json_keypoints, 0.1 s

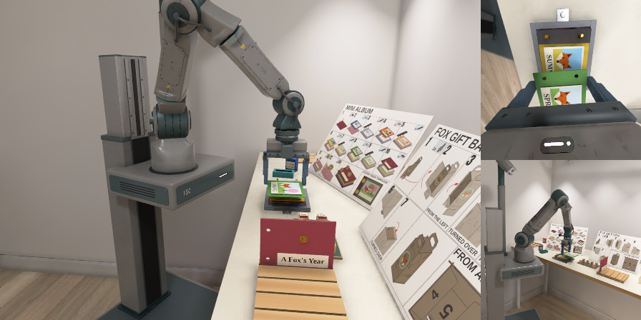R 447 47 75, -1 0 -100, 89 45 -1, 99. Base. Camera 791 -773 370, -50 83 -26, 86 52 0
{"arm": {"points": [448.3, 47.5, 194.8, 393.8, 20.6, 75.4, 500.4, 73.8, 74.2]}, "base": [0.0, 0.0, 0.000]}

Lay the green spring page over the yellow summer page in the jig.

{"arm": {"points": [442.0, 81.0, 192.7, 390.4, 58.3, 73.2, 491.2, 103.2, 72.1]}}
